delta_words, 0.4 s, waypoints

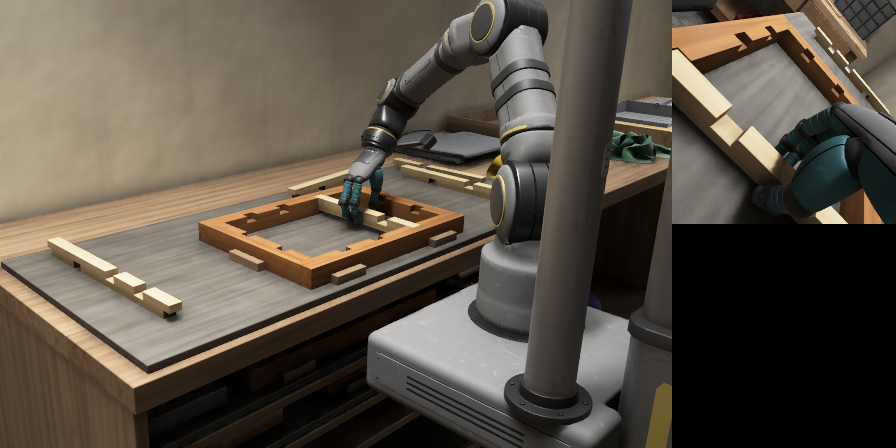R 55 379 1168, 1 100 -4, -68 -3 -74, 28, tips 13 19 105, 17 60 106, 3 59 105. Base. Camera 415, 1 32 95, 100 -2 0

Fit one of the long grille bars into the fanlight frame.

R left 6 up 40 near 4 open 18t500491500i500509500m500509500
